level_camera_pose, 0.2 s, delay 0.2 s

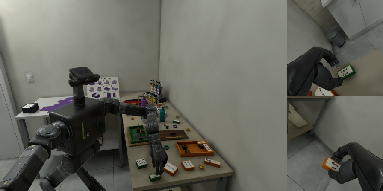R -105 630 204, 0 100 0, 92 0 39, 24, tips 15 28 124, 24 67 125, 6 67 125, -10 42 56, -22 41 51. L 66 651 680, 0 100 0, -32 0 95, 38, tips 15 -20 124, 23 -74 125, 6 -73 125, -10 -40 66, -21 -39 60. Base. Camera 719, 0 32 95, 100 0 0
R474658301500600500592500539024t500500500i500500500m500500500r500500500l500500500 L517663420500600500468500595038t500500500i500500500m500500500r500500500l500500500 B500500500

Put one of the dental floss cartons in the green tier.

R474657301500600500592500539009t501510498i500495499m500495499 L517667420500600500468500595039t500499500i500501500r500500499
